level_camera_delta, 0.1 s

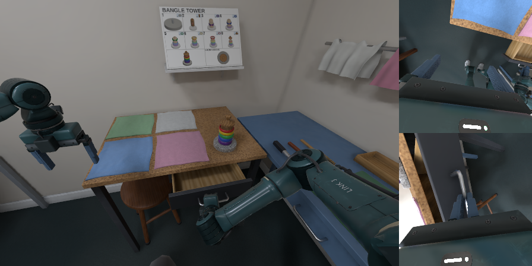R 62 579 336, 16 67 73, 15 71 -69, 10. L -376 325 315, 0 100 0, 98 0 21, 110. Base. Head -12 35. Camera 1306, 0 57 82, 100 0 0

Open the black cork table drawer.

R500500493499501501497 L500500500 B500500500 E500501
